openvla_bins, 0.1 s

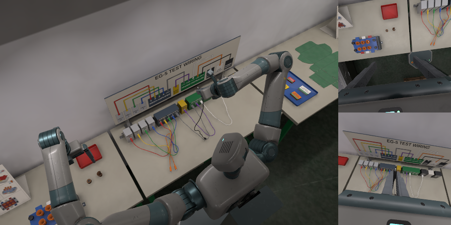R 165 -113 1244, -32 -3 95, 85 -45 27, 10. L -401 245 1034, 4 57 82, 85 -45 28, 128. Base. Camera 1513, -4 -57 -82

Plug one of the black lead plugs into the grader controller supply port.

129 126 124 129 127 128 0 128 128 128 128 128 128 255 128 128 128
